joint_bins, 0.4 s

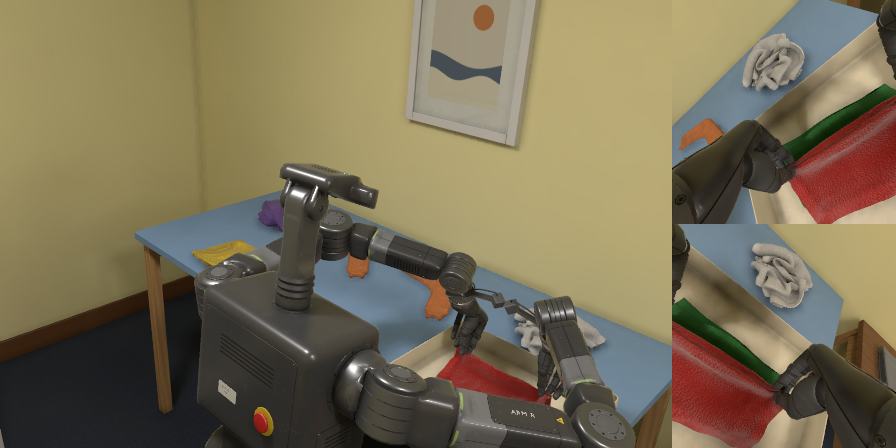R joints 80 48 -68 96 -117 84 -135, 555 -244 856, -24 0 -97, 97 -1 -24, 0, tips 15 35 124, 21 50 126, 5 49 125, -13 47 122, -27 49 109. L joints 102 8 -99 78 75 -75 72, 556 -40 856, -25 0 -97, -97 1 25, 1, tips 15 -35 125, 21 -52 126, 3 -51 126, -13 -47 122, -28 -49 109. Torso joints 208. Base. Camera -583 -713 1721, 65 64 -40, 71 -70 3

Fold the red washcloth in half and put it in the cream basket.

125 119 125 108 124 118 119 0 128 128 128 128 128 128 128 128 128 128 128 128 128 128 128 121 121 123 106 129 138 115 0 128 128 128 128 128 128 128 128 128 128 128 128 128 128 128 129 128 128 128
